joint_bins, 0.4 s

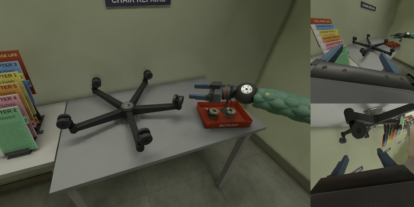R joints 33 80 -42 123 -50 16 126, 693 -324 211, 60 77 -22, -79 61 0, 85. L joints -35 45 60 139 116 -48 140, 456 487 334, 78 -63 -7, -63 -77 -12, 110. Torso joints 605. Base. Head -12 37. Camera 139 -18 598, 78 -17 -60, -21 -98 0

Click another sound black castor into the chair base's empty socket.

127 129 129 128 130 128 126 198 128 128 128 128 128 128 128 255 128 128 128 128 128 128
